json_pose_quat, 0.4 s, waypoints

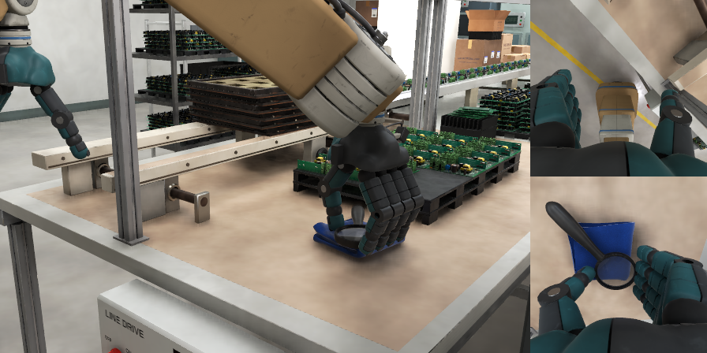R 476 -619 50, -2 -2 -100, -79 -61 3, 75, tips 0 -58 180, 43 42 184, 14 42 184, -14 42 184, -43 42 184. L 616 -25 165, 0 0 -100, 0 -100 0, 156, tips 0 97 180, 43 -93 183, 14 -93 183, -14 -93 183, -43 -93 183. Camera -395 -387 395, 96 -7 -28, -7 -100 0
{"right": {"position": [0.476, -0.619, 0.050], "rotation": [0.013, 0.898, -0.440, -0.003], "gripper": 0.075, "thumb": [0.000, -0.058, 0.180], "index": [0.043, 0.042, 0.184], "middle": [0.014, 0.042, 0.184], "ring": [-0.014, 0.042, 0.184], "little": [-0.043, 0.042, 0.184]}, "left": {"position": [0.616, -0.025, 0.165], "rotation": [0.001, -1.000, -0.002, 0.001], "gripper": 0.156, "thumb": [0.000, 0.097, 0.180], "index": [0.043, -0.093, 0.183], "middle": [0.014, -0.093, 0.183], "ring": [-0.014, -0.093, 0.183], "little": [-0.043, -0.093, 0.183]}}

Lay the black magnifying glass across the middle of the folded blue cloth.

{"right": {"position": [0.476, -0.619, 0.048], "gripper": 0.067, "thumb": [0.000, -0.052, 0.180], "index": [0.043, 0.049, 0.184], "middle": [0.014, 0.049, 0.184], "ring": [-0.014, 0.049, 0.184], "little": [-0.043, 0.049, 0.184]}, "left": {"position": [0.616, -0.025, 0.164]}}
